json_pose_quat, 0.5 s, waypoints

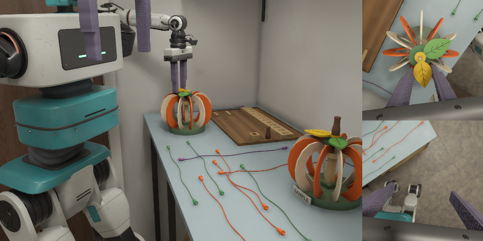R 397 -191 404, 0 0 -100, 0 -100 0, 128. L 122 512 170, 0 0 -100, -17 -99 0, 40. Base. Camera 770 -661 459, -46 84 -30, 88 47 -2
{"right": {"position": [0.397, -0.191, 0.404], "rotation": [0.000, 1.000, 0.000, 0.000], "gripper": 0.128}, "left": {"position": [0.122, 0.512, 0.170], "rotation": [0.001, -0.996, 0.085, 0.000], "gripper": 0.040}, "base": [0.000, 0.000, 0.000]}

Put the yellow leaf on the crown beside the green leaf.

{"left": {"position": [0.122, 0.512, 0.169], "rotation": [0.001, -0.996, 0.084, 0.000], "gripper": 0.055}}
